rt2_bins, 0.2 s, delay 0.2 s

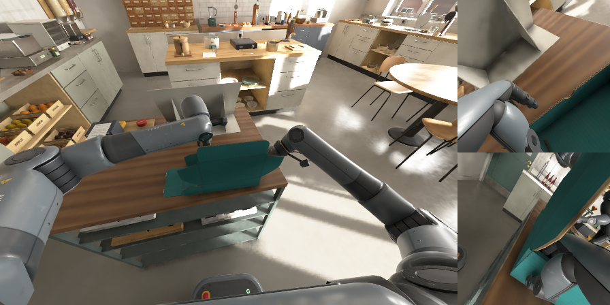R 487 -159 893, -1 14 -99, -4 99 14, 4, tips 17 39 121, 25 59 124, 6 60 123, -14 62 120. L 589 44 950, -29 -1 -96, -95 -5 29, 96, tips 19 31 113, 27 -87 128, 6 -113 127, -18 -112 121. Base. Camera 130 -8 1414, 69 -6 -72, -9 -100 0

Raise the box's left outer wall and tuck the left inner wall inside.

0 128 128 128 128 128 128 255 128 128 128 128 128 128 128 128 128 128 128 128 115 144 128 125 121 102 0 128 128 128 128 128 128 128 123 125 127 123 125 128 128 128
